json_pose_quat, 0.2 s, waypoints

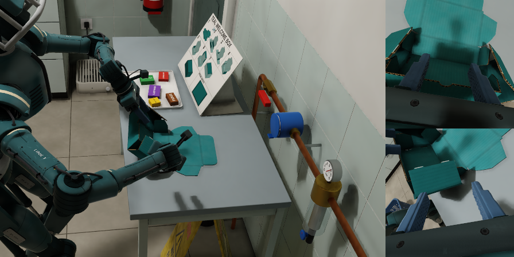R 516 -153 934, 6 77 -64, 84 -38 -38, 65. L 473 63 941, 56 -6 -83, -10 -99 0, 59. Base. Camera 331 -1325 1948, 18 78 -60, 98 -17 7
{"right": {"position": [0.516, -0.153, 0.934], "rotation": [0.358, -0.799, -0.425, -0.231], "gripper": 0.065}, "left": {"position": [0.473, 0.063, 0.941], "rotation": [0.016, 0.954, -0.049, 0.295], "gripper": 0.059}, "base": [0.000, 0.000, 0.000]}

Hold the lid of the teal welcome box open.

{"right": {"position": [0.553, -0.141, 0.928], "rotation": [0.405, -0.735, -0.485, -0.246], "gripper": 0.067}, "left": {"position": [0.482, 0.063, 0.915], "rotation": [0.018, 0.954, -0.050, 0.296]}}
